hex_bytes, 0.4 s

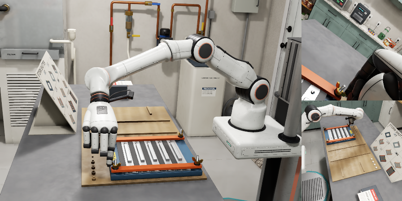R -108 573 995, 5 97 -24, 18 -24 -95, 0, tips 30 63 114, 24 68 177, 9 62 106, -14 57 94, -31 55 85. Base. Camera 645, 2 34 94, 100 -5 0

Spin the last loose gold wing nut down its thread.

92D7457D8800800800FFF8008008008058117FD800800800800800800800800800800800800
